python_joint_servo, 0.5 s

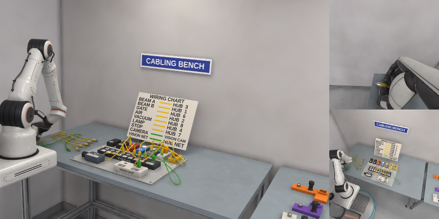R joints -26 36 119 -90 -56 93, 358 362 2, -49 14 -86, 28 96 0, 6, tips 25 46 155, 25 85 157, 9 62 94, -14 60 84, -31 57 75. Torso joints 573. Base. Camera -794 -1199 671, 85 47 -22, 50 -87 6
arm.servo_j([-0.445, 0.632, 2.084, -1.579, -0.979, 1.617])
arm.gripper.move(0.006)
arm.move_thumb(0.025, 0.046, 0.155)
arm.move_index(0.025, 0.085, 0.157)
arm.move_middle(0.009, 0.062, 0.094)
arm.move_ring(-0.014, 0.060, 0.084)
arm.move_little(-0.031, 0.057, 0.075)
torso.move(0.573)
base.move(0.000, 0.000, 0.000)

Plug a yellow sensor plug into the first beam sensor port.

arm.gripper.move(0.013)
arm.move_thumb(0.024, 0.042, 0.155)
arm.move_index(0.024, 0.090, 0.157)
arm.move_middle(0.009, 0.062, 0.105)
arm.move_ring(-0.014, 0.060, 0.090)
arm.move_little(-0.030, 0.055, 0.082)
